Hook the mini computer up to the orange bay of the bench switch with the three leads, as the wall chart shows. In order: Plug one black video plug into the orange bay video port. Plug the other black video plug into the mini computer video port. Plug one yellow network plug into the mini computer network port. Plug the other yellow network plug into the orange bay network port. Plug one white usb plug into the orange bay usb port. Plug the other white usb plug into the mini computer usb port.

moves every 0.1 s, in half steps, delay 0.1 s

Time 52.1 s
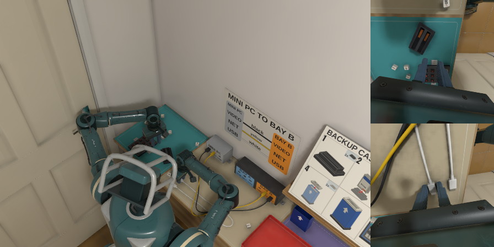C548 R484920540488599512431500427022e535853473 L454893577500600500414500450023e382833558

hold
hold
hold
hold
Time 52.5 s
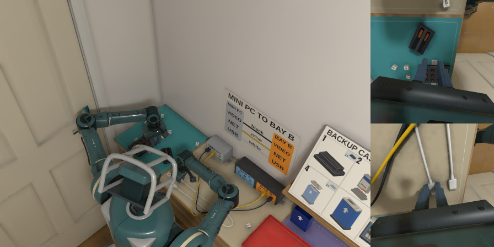C548 R484920540488599512431500427015e535853473 L454893577500600500414500450023e382833558

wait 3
R500498500
R500484500
R503468499
R508452493498502499500
R517440483496504498500
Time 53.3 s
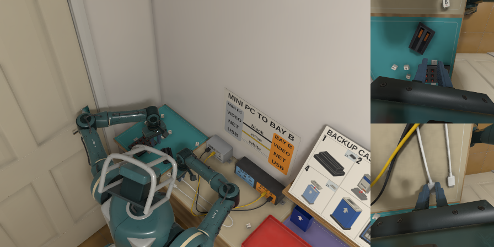C548 R485914539488599511431500428015e536850473 L454893577500600500414500450023e382833558

R528426473495506496500
R539418463495508496500e539448474 L502500496
R548418454494510495500e541444468 L508504484500496500500
R554424446492510494500e545448459 L515508467500494500500
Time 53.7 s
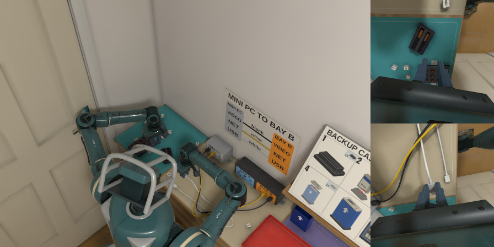C548 R492897532492599509427500432015e544840468 L455893575500600500414500449023e382832558

R562432438492510494500e549458452 L524512449500490500500
R565438436492510494500e550462446 L530514435500488500500
R569446433492510494500e547466442 L537520420500486500500
R569450433492510494500e544468439 L541522413500482500500
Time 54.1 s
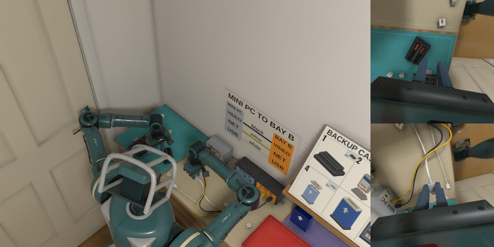C548 R506883518496600505422500438015e554831456 L461897562500600500419500442023e387831559

R565456437494508495500 L542520409498482499500
R557464445495506497500 L542520409498482499500
R544474457495506497500 L538518418498484499500
R532482469 L532516431498486499500
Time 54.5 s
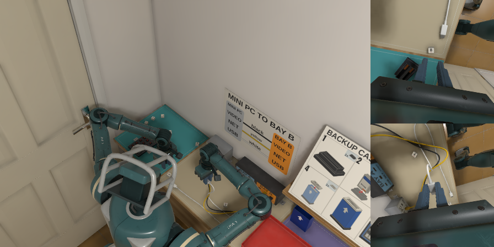C548 R518875506499600501419500442015e561828444 L469901543500600500427500432023e399829563

R517490483497502496500 L524512449500490500500e550490506
R505496494 L516510461500492500500e536490504
L509504480e520494500
L503502493
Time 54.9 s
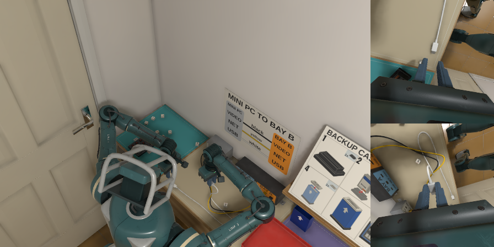C548 R520874504500600500418500442015e562827442 L473903535500600500431500427023e408827563

hold
hold
L504516495
L510532489
L513544486
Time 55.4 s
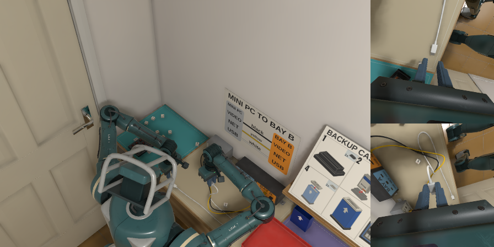C548 R520874504500600500418500442015e562827442 L474906534500600500431500427023e410829564

L513550486
L510550489
L505544494
L501532498
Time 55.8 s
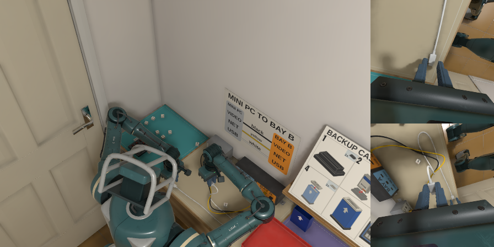C548 R520874504500600500418500443015e562827442 L476916531499600500431500427023e416833565

L500522500
hold
hold
hold
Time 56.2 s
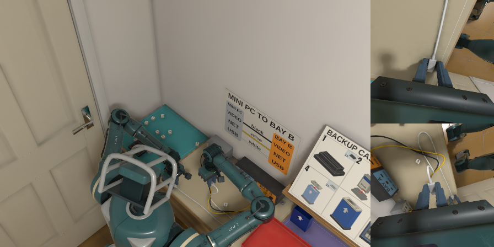C548 R520874504500600500418500442015e562827442 L476920531499600500431500427023e417835565

L500500500500500500477
Le500494500
hold
hold
hold
